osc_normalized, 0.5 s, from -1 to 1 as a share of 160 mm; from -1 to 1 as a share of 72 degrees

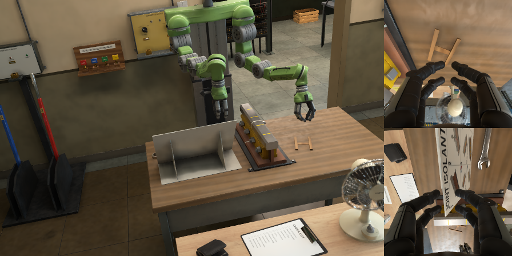R 686 -107 307, 1 -1 -100, -100 2 -1, 28, tips 18 -22 146, 18 22 146, -18 22 146, -18 -22 147. L 597 372 140, 34 0 -94, -1 100 0, 11, tips 18 14 147, 18 -14 147, -18 -14 146, -18 14 147. Base. Camera 2200 -404 1099, -87 9 -48, 16 98 -12

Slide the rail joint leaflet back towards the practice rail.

[-0.501, -0.475, -0.037, 0.024, -0.063, -0.372, 0.22, 0.000, -0.038, 0.000, 0.000, 0.031, 0.000, 0.000, 0.038, 0.000, 0.000, -0.038, 0.000, -0.003, -0.003, 0.003, 0.000, 0.000, 0.000, 0.82, 0.000, 0.000, 0.000, 0.000, 0.000, 0.000, 0.000, 0.000, 0.000, 0.000, 0.000, 0.000, 0.000, 0.000, 0.000]
